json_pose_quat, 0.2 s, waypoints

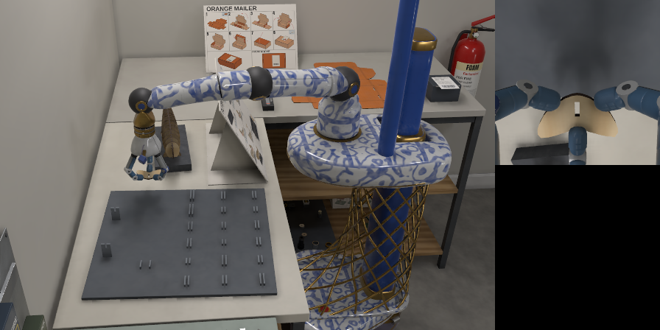R 676 192 80, 1 1 -100, 84 -54 0, 35, tips 0 -26 132, 22 12 132, -22 13 132. Base. Camera 515 1655 1030, -8 -84 -53, -100 9 1
{"arm": {"position": [0.676, 0.192, 0.080], "rotation": [0.003, -0.877, -0.481, -0.005], "gripper": 0.035, "thumb": [0.000, -0.026, 0.132], "index": [0.022, 0.012, 0.132], "middle": [-0.022, 0.013, 0.132]}, "base": [0.000, 0.000, 0.000]}

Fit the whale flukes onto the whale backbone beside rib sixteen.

{"arm": {"position": [0.682, 0.149, 0.098], "rotation": [-0.007, -0.875, -0.484, -0.020], "gripper": 0.020, "thumb": [0.000, -0.024, 0.132], "index": [0.017, 0.012, 0.130], "middle": [-0.016, 0.011, 0.129]}}
